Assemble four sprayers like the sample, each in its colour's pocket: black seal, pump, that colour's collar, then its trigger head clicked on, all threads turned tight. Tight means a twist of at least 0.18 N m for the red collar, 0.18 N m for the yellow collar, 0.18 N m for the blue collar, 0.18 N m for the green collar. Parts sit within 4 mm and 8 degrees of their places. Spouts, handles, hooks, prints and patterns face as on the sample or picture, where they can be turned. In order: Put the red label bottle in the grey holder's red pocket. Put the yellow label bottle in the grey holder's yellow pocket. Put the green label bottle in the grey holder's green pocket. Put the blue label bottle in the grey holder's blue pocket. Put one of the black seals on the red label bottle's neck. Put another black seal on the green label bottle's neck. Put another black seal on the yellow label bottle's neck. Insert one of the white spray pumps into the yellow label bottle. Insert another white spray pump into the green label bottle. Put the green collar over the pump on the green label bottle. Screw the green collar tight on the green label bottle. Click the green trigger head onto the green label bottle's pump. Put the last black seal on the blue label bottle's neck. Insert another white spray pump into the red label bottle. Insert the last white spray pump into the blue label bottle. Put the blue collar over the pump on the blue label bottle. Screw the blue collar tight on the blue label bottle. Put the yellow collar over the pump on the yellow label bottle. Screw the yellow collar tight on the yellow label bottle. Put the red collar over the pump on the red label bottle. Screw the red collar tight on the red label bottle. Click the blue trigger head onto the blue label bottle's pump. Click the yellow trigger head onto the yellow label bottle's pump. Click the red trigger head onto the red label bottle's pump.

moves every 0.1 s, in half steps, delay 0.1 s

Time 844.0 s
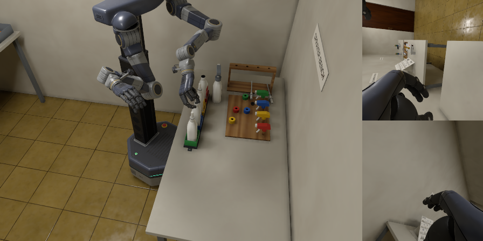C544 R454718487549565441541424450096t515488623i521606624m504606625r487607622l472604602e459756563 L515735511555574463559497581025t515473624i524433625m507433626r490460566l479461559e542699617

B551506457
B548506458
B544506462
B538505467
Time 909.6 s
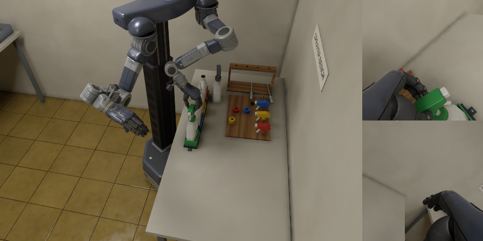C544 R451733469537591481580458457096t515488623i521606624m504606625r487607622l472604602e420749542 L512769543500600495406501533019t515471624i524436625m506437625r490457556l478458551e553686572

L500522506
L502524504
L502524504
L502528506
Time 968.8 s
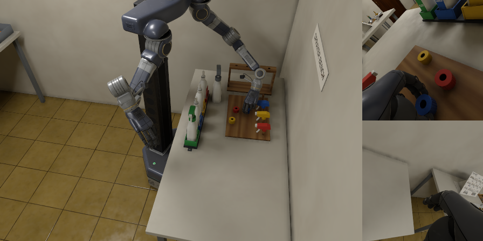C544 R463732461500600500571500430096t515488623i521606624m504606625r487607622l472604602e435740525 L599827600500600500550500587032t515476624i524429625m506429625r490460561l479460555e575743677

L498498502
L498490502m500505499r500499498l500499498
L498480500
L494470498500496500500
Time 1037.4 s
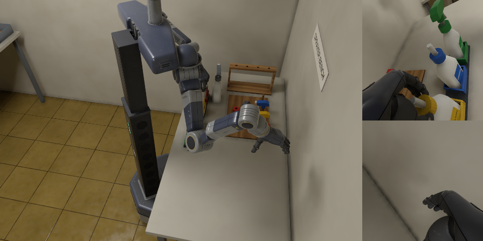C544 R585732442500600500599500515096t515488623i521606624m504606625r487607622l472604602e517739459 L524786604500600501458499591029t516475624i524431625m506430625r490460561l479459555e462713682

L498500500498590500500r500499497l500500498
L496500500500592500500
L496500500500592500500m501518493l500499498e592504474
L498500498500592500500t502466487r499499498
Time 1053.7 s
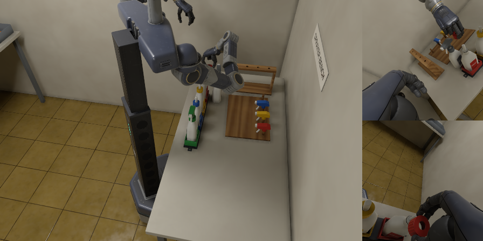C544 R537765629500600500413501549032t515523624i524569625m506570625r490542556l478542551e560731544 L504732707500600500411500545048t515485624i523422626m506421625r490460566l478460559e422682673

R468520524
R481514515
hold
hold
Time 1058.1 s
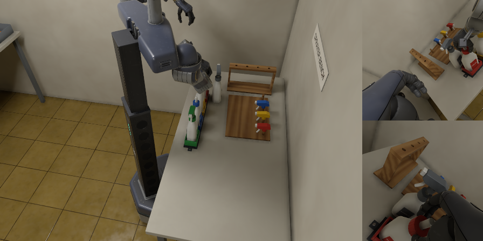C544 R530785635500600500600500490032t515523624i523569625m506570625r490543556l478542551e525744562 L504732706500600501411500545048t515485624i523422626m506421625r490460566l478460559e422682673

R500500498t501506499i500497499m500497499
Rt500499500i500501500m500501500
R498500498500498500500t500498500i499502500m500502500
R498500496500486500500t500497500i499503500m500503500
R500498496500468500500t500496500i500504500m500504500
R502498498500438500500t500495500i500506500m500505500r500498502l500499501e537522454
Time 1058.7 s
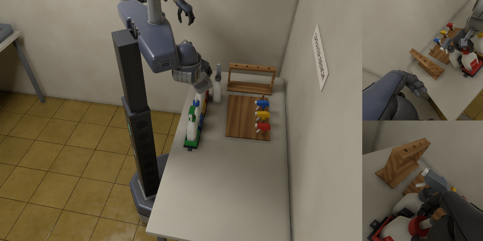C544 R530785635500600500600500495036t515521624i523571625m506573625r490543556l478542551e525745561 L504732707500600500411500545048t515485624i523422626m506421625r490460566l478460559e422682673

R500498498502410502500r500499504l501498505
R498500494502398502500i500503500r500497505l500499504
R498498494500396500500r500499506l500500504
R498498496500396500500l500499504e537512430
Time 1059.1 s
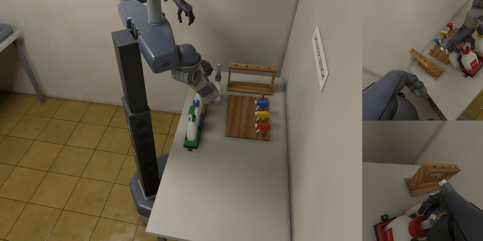C544 R531785635499600500585501553046t515516624i523577625m506577625r490541560l478540554e534751547 L504732706500600500411500545048t515485624i523422626m506421625r490460566l478460559e422683673

R498498498500396500500r500501503l501499504
R500500498502396500500r500500502
R502500498502396500500r500500502
R502498498500398500500l500500501
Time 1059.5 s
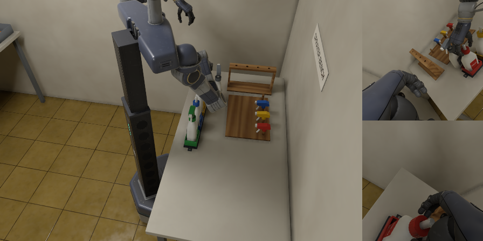C544 R530785634500600499521501598047t515516624i523577625m506577625r490541565l479539559e542752534 L504732706500600500411500545048t515485624i523422626m506421625r490460566l478460559e422683673

R502498498500400502500
R502500498500402502500
R500498498500402502500
R500496500500416502500
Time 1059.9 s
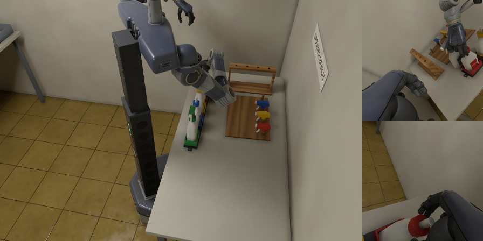C544 R531785634501600500456501590047t515516624i523577625m506577625r490540566l479539560e552744537 L504732706500600500411500545048t515485624i523422626m506421625r490460566l478460559e422683673

R498496500502436502500
R498496498502462500500
R498498496500486500500
hold
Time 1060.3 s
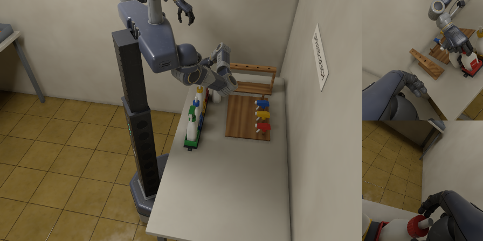C544 R531785635500600500413500550047t515516624i523577625m506577625r490540566l479539560e553736548 L504732707500600500411500545048t515485624i523422626m506421625r490460566l478460559e422683673

R500498496500500500500
R500498498
Rt500502500i500498500m500498500
Rt500511500i500489500m500490500
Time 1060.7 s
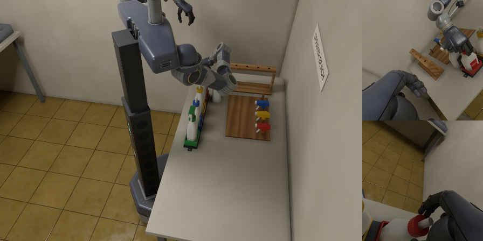C544 R531785634499600500413500549047t515516624i523577625m506577625r490540566l479539560e553736548 L504732706500600501411500545048t515485624i523422626m506421625r490460566l478460559e422682673

Rt500512500i500488500m500488500
Rt500511500i500489500m500489500
Rt500501500i500499500m500500499
Rt501507498i499498499m500499499r500500499l500500499
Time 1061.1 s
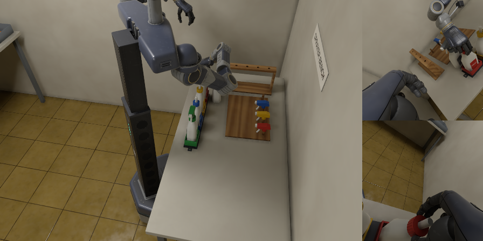C544 R531785635499600500413500549033t515521625i524569626m507569626r490540566l479539560e553736548 L504732706500600500411500545048t515485624i523422626m506421625r490460566l478460559e422683673

Rt502514497i499495498m500497498r500500497l501500497
Rt502515496i499493498m499494498
Ri499492498r500500497l501501497
R498498498500510500500t501514497i499491498m500492498r500500497l501500498e505500492
R498498496500526500500l500500498e506508478
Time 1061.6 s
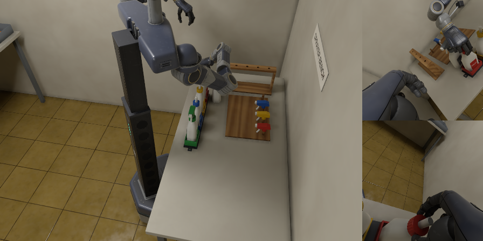C544 R531785635500600500413500549032t515523624i524570626m506570625r490540563l479539557e553736548 L504732706500600500411500545048t515485624i523422626m506421625r490460566l478460559e422683673

R498500496500552498500t501510499i499493499m500495499r500500497l500500498
R498500496500578498500t501510498l500500498
R498500496500590500500t502512498r500501497l500501498
R498500496500592500500t502514497i499493498m500495498l500501498
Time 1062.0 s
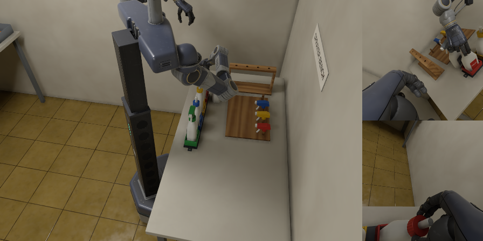C544 R531785635500600500431501572032t514522624i524569626m506569625r490540560l479540554e553741540 L504732707500600500411500545048t515485624i523422626m506421625r490460566l478460559e422682673

R498500498500594500500t502515497i499492498m500494498r499501498
R498500498500594500500r499501498l500501499
R498500498500594500500l500501499
R498500498500594500500r500501499
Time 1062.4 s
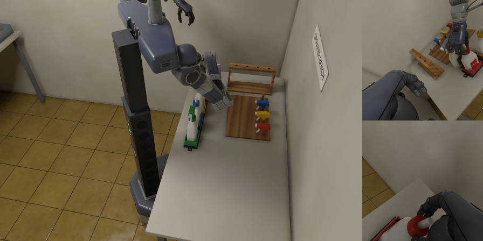C544 R531785634500600500503500600032t514522624i524569625m506569625r490541557l479541552e546750533 L504732706500600500411500545048t515485624i523422626m506421625r490460566l478460559e422682673

R498500498498594498500r500501499e467504546
R498500498498594498500
R500500498500594498500
R500500498498594500500
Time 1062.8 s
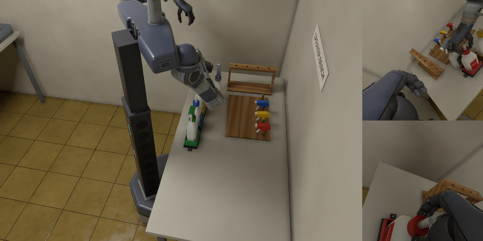C544 R531785634499600500567500574032t514522624i524569625m506569625r490542556l478542551e537752541 L504732706500600500411500545048t515485624i523422626m506421625r490460566l478460559e422683673

R498500498498596500500
R496500498498594498500e460460583
R496500498498580500500
R498500496498564500500
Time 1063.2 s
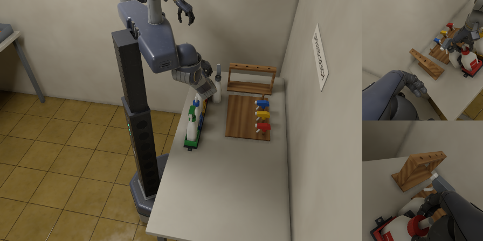C544 R531785635500600500599500511032t514522624i524569625m506569625r490543556l478542551e529746557 L504732706500600501411500545048t515485624i523422626m506421625r490460566l478460559e422682673

R498500496500538500500t503512498i499494499m500496499
R496498496500514500500t503511498
hold
hold
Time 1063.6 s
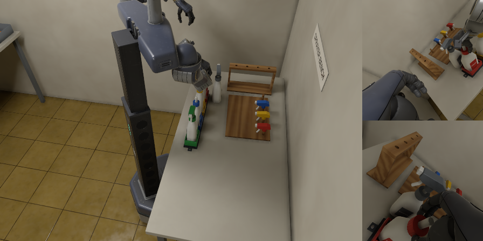C544 R531785635500600500598500480032t515522624i523570626m506569625r490543556l478542551e524742564 L504732707500600500411500545048t515485624i523422626m506421625r490460566l478460559e422682673

R500500498t501509498i500494499
R500502498t500504500i500498500m500498500
Rt500499500i500501500m500501500
R498502498500498500500t500498500i500502500m500502500
R498500498500486500500t500497500i500503500m500503500
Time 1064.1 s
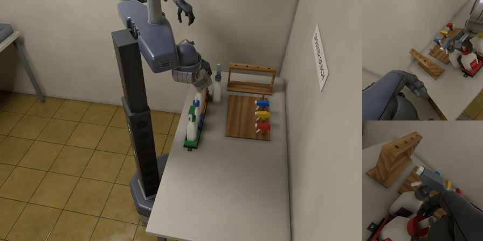C544 R531785635500600500598500480035t515521625i524571626m506570625r490543556l478542551e524742565 L504732706500600501411500545048t515485624i523422626m506421625r490460566l478460559e422682673

R500498498500468500500t500496500i500504500m500504500
R500498498500438500500t500495500i500506500m500507500r500500503l500499501
R500498498502410500500t500497500r500499504l501498505
R498498496502398500500r500498507l500499504e550532419
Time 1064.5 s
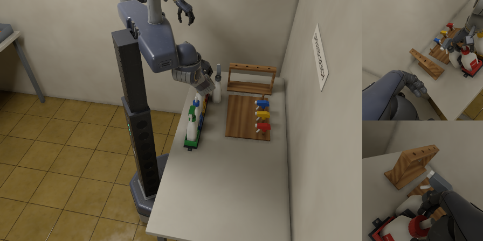C544 R531785635500600499599500516045t515516625i524576626m506576625r490542557l478541552e528746559 L504732707500600500411500545048t515485624i523422626m506421625r490460566l478460559e422682673

R498498496500396500500m500501500l500499503
R498500496500396500500r500500503l500500502
R500500498500396500500r500500502
R500498498500396500500r500500502l501500502e541496451
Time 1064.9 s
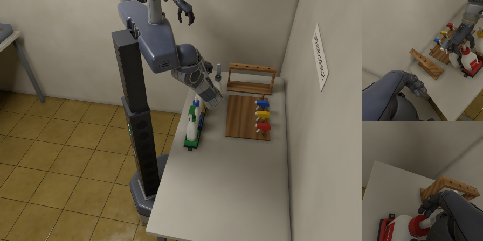C544 R531786634500600499558500582047t515515625i524578626m506578625r490541563l478540556e537752541 L504732706500600501411500545048t515485624i523422626m506421625r490460566l478460559e422682673

R500498498500398502500r500500502
R502498496500400502500r500500502l500500502
R502498496502404500500
R502500498500406502500l500500501
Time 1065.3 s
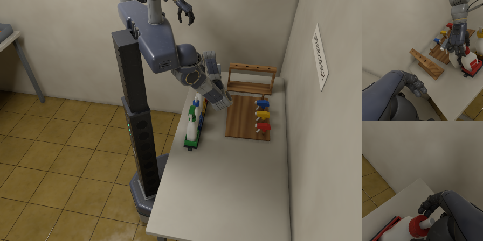C544 R531785634501600499484501599048t515515625i524578626m506578625r490541566l478540558e547749534 L504732706500600500411500545048t515485624i523422626m506421625r490460566l478460559e422683673

R502500498500406502500
R500496500500416502500
R498496500500432502500
R498496498502456500500
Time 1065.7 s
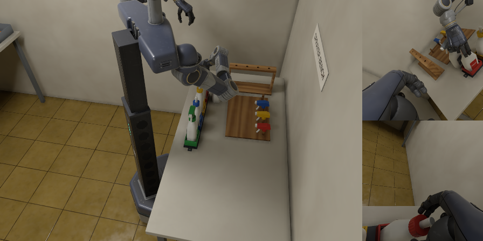C544 R531786635500600499427501569048t515515625i524578626m506578625r490541566l478540559e554740541 L504732707500600500411500545048t515485624i523422626m506421625r490460566l478460559e422683673

R500498498502482500500
hold
R500498496
Rt500501500i500498500m500499500
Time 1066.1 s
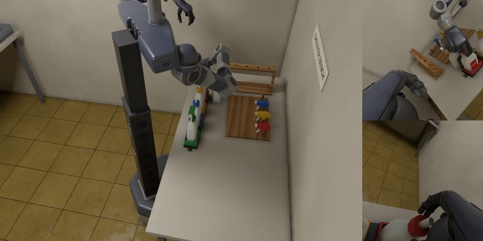C544 R531785635500600500419500558048t515515625i524578626m506578625r490541566l478540559e554737546 L504732706500600501411500545048t515485624i523422626m506421625r490460566l478460559e422682673

Rt500510500i500490500m500491500
Rt500512500i500487500m500488500
Rt500512500i500491500m500488500
Rt500501499i500497499m500499499
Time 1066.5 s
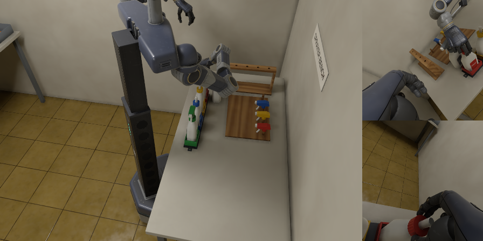C544 R531785635500600500419500558033t515522625i524570626m506570626r490541566l478540559e554737545 L504732707500600500411500545048t515485624i523422626m506421625r490460566l478460559e422682673

Rt501507498i499495498m500499498r500500499
Rt501513497i499493498m500497498r500500497l501500498
Rt502517496i499491498m500494498
Rr500500497l501501497
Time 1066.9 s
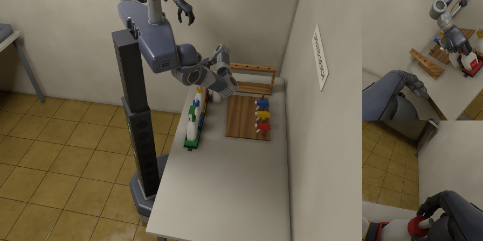C544 R531785635500600500419500558032t515522624i524569626m507569625r490541564l479540558e554737545 L504732706500600500411500545048t515485624i523422626m506421625r490460566l478460559e422682673

R498498498500508500500r500500497
R498498498500522500500i498490498l500500498e503504486
R500500496500546500500r500500497l500500498
R500500496500572498500
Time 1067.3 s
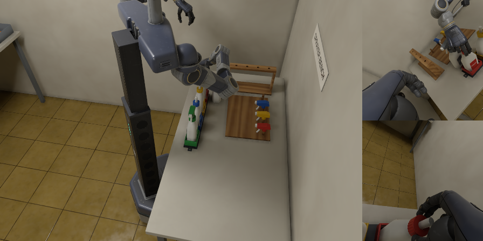C544 R531785635500600500427500568031t515523624i524569626m507569625r490541561l479540555e554738544 L504732707500600500411500545048t515485624i523422626m506421625r490460566l478460559e422682673

R498500496500588498500r500501497l500501498
R496500496500592500500
R496500498500594500500
R498500500500594500500r500501498l500501498
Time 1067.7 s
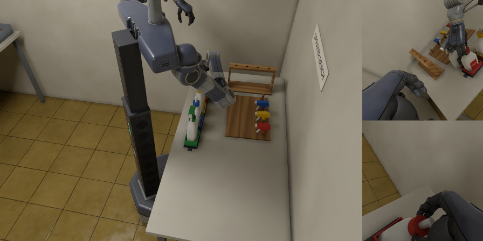C544 R531786634500600500483500599031t515523624i524569626m507569625r490541558l478541553e551746534 L504732706500600501411500545048t515485624i523422626m506421625r490460566l478460559e422682673

R500500500500594500500
R500500498500594498500
R498500498498594498500t503515497r499501499e468502552
R498500498498594500500
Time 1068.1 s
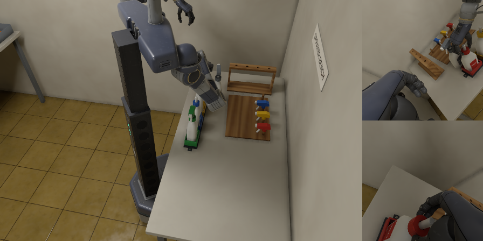C544 R531786635499600500552500586032t514523624i524569626m507569625r490542557l478542551e541752536 L504732706500600500411500545048t515485624i523422626m506421625r490460566l478460559e422682673

R500500498500578498500
R498500498500552498500
R498500496498538500500
R498500496498532500500
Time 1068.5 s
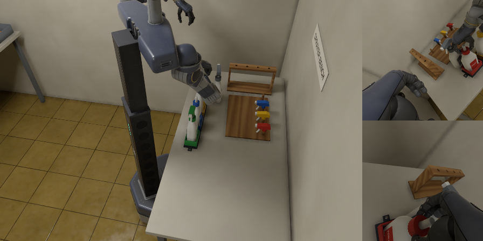C544 R531786635500600501587500549032t515523624i524569626m507569625r490543556l478542551e535751547 L504732707500600500411500545048t515485624i523422626m506421625r490460566l478460559e422683673

R498500498498530500500
R500498498500530500500
R498498498500530500500
R498500498500532500500
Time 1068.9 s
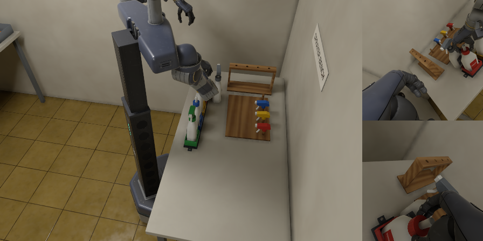C544 R531786635500600500596500527032t515523624i524569626m507569625r490543556l478542551e532748553 L504732706500600501411500545048t515485624i523422626m506421625r490460566l478460559e422683673

R498500498500532500500
R498500496500530500500
R498500496500530500500e490480527
R498500498500530500500
